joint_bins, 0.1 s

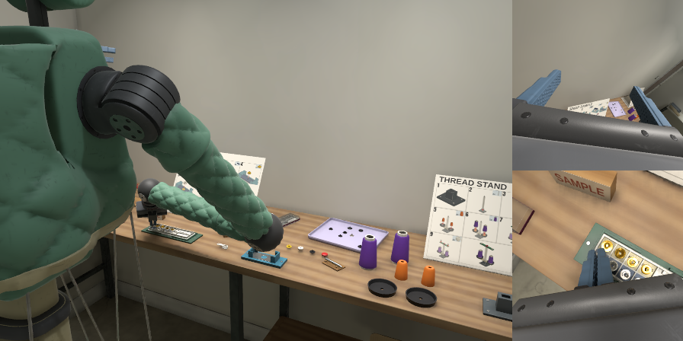R joints 38 18 -78 108 18 -71 -136, 601 187 41, 43 35 -83, 63 -77 0, 3. L joints 39 79 -19 112 -59 33 -11, 759 457 678, 71 -69 -13, -63 -71 33, 110. Torso joints 825. Base. Camera -615 -808 711, 87 39 -29, 41 -91 -1

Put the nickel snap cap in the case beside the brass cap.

128 128 128 127 128 129 128 0 128 128 128 128 128 128 128 255 128 128 128 128
